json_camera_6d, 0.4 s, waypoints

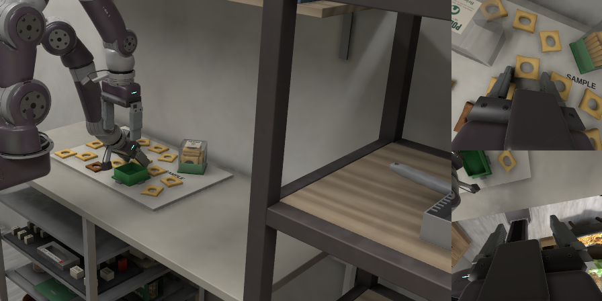R -260 -53 1525, -5 92 38, 74 29 -60, 94. L -279 29 1899, 34 47 82, 85 23 -48, 61. Base. Camera 796, 5 -92 -38
{"right": {"position": [-0.260, -0.053, 1.525], "rotation": [0.668, -0.255, 0.699, 0.743, 0.287, -0.605], "gripper": 0.094}, "left": {"position": [-0.279, 0.029, 1.899], "rotation": [0.411, -0.855, 0.317, 0.847, 0.231, -0.478], "gripper": 0.061}, "base": [0.000, 0.000, 0.000]}

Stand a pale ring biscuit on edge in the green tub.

{"right": {"position": [-0.260, -0.053, 1.526], "rotation": [0.668, -0.256, 0.699, 0.743, 0.287, -0.605], "gripper": 0.094}, "left": {"position": [-0.279, 0.030, 1.900], "rotation": [0.411, -0.855, 0.317, 0.847, 0.230, -0.479], "gripper": 0.055}, "base": [0.000, 0.000, 0.000]}
